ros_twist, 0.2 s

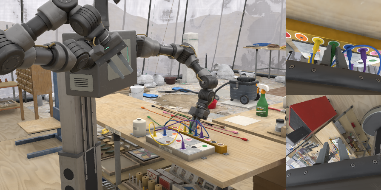R 356 -362 502, 37 47 -80, -70 -42 -57, 24. L 338 430 67, -27 -47 -84, 86 -51 0, 13. Base. Camera 882 -1325 659, -42 88 -21, 90 43 -2

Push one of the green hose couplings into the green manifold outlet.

right_twist: {linear: {x: 0.000, y: 0.000, z: 0.000}, angular: {x: 0.00, y: 0.00, z: 0.00}}
right_gripper: {position: 0.024}
left_twist: {linear: {x: 0.000, y: 0.000, z: -0.042}, angular: {x: 0.00, y: 0.00, z: 0.00}}
left_gripper: {position: 0.000}
cmd_vel: {linear: {x: 0.000, y: 0.000}, angular: {z: 0.00}}
